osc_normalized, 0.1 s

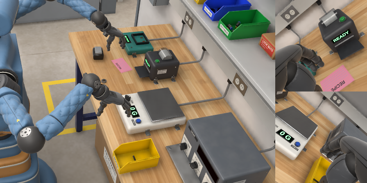R 472 -396 239, 0 0 -100, 100 0 0, 96, tips 17 -13 122, 29 106 123, 6 107 125, -18 107 121. L 654 149 162, 1 1 -100, -99 -16 -1, 66, tips 17 -7 124, 27 -89 125, 6 -91 125, -17 -93 121. Camera 86 -1420 1346, 32 67 -67, 94 -33 12

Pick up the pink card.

[0.000, 0.000, 0.000, 0.000, 0.000, 0.000, -1.00, 0.000, 0.000, 0.000, 0.000, 0.000, 0.000, 0.000, 0.000, 0.000, 0.000, 0.000, 0.000, 0.069, 0.039, -0.093, 0.001, 0.001, 0.011, -0.55, 0.000, 0.000, 0.000, 0.000, 0.000, 0.000, 0.000, 0.000, 0.000, 0.000, 0.000, 0.000]
